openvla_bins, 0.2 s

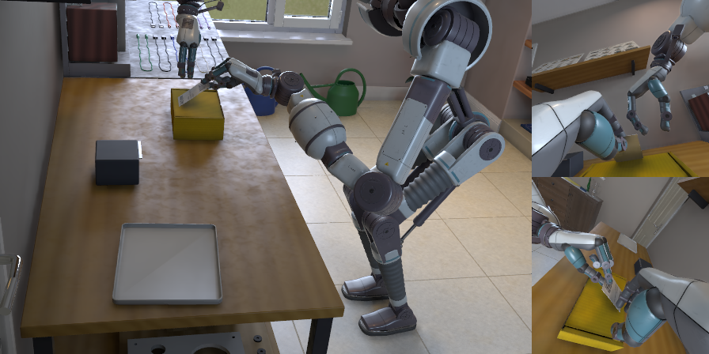R -244 -341 2087, -9 87 48, -4 48 -88, 31, tips 21 34 153, 30 85 154, 6 86 154. L -179 -292 2029, -90 29 31, 43 60 68, 0, tips 22 -49 153, 25 -65 155, 9 -56 79. Base. Camera 1633, 9 -87 -48

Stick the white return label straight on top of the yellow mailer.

128 147 105 128 122 124 56 128 129 129 128 126 128 128 126 128 133 143 137 128 128 128 0 128 128 128 128 128 128 128 128 128 128 128 128
